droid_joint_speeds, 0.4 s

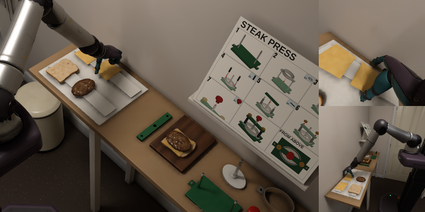R joints -32 75 -20 77 -8 -5 40, 657 186 889, 1 0 -100, 100 2 1, 96, tips 15 -12 123, 24 106 124, 6 106 126, -10 40 66, -22 39 59. Torso joints 882. Camera -261 -791 2327, 50 37 -78, 69 -72 11

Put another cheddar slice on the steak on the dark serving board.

[-0.03, 0.14, -0.04, -0.09, 0.07, -0.02, 0.03, 0.00, 0.000, 0.000, 0.000, 0.000, 0.000, 0.000, 0.000, 0.000, 0.000, 0.000, 0.000, 0.000, 0.000, 0.000, 0.000, 0.000]
